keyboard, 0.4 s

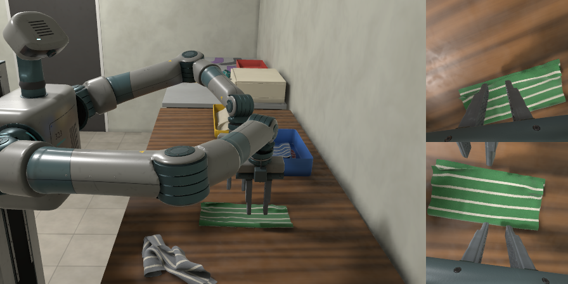R 142 610 1005, 3 99 11, 100 -3 -2, 36. L 90 612 1147, -1 99 -17, 98 -2 -19, 36. Base. Camera 676, 1 37 93, 100 -2 0

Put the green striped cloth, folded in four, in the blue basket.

R> a23 f13 w2 j1 L> d13 f15 s10 q6 j1
